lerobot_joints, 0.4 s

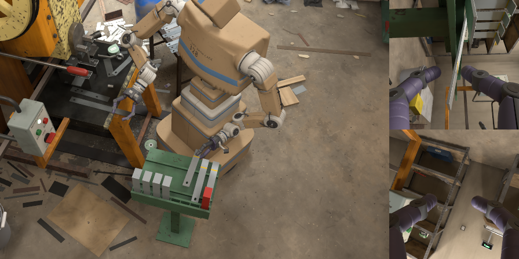R joints 50 28 -86 109 45 -64 -72, 533 -117 106, 90 12 -42, -28 90 -33, 42, tips 0 -30 146, 0 29 146. L joints -6 31 -65 93 68 9 -152, 364 264 -3, 100 -4 0, 0 1 100, 24, tips 0 16 144, 0 -24 146. Torso joints 321. Base. Camera 1111 885 1655, -42 -37 -83, -71 70 5
{"right_j1.pos": 50.0, "right_j2.pos": 28.3, "right_j3.pos": -85.9, "right_j4.pos": 108.6, "right_j5.pos": 44.7, "right_j6.pos": -64.4, "right_j7.pos": -71.9, "right_grip.pos": 33, "right_thumb_x.pos": 0.0, "right_thumb_y.pos": -29.5, "right_thumb_z.pos": 145.7, "right_index_x.pos": 0.0, "right_index_y.pos": 29.2, "right_index_z.pos": 146.1, "left_j1.pos": -5.6, "left_j2.pos": 31.0, "left_j3.pos": -65.0, "left_j4.pos": 92.7, "left_j5.pos": 68.1, "left_j6.pos": 9.5, "left_j7.pos": -151.9, "left_grip.pos": 19, "left_thumb_x.pos": 0.0, "left_thumb_y.pos": 16.3, "left_thumb_z.pos": 143.5, "left_index_x.pos": 0.0, "left_index_y.pos": -24.0, "left_index_z.pos": 146.3, "t1.pos": 321.0, "forward.pos": 0.0, "left.pos": 0.0, "turn_left.pos": 0.0}

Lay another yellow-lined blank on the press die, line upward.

{"right_j1.pos": 50.0, "right_j2.pos": 28.4, "right_j3.pos": -85.9, "right_j4.pos": 108.6, "right_j5.pos": 44.6, "right_j6.pos": -64.4, "right_j7.pos": -71.9, "right_grip.pos": 33, "right_thumb_x.pos": 0.0, "right_thumb_y.pos": -29.4, "right_thumb_z.pos": 145.7, "right_index_x.pos": 0.0, "right_index_y.pos": 29.6, "right_index_z.pos": 146.1, "left_j1.pos": -5.6, "left_j2.pos": 31.3, "left_j3.pos": -65.2, "left_j4.pos": 93.1, "left_j5.pos": 67.9, "left_j6.pos": 9.5, "left_j7.pos": -151.9, "left_grip.pos": 25, "left_thumb_x.pos": 0.0, "left_thumb_y.pos": 24.6, "left_thumb_z.pos": 145.8, "left_index_x.pos": 0.0, "left_index_y.pos": -24.5, "left_index_z.pos": 146.2, "t1.pos": 321.0, "forward.pos": 0.0, "left.pos": 0.0, "turn_left.pos": 0.0}
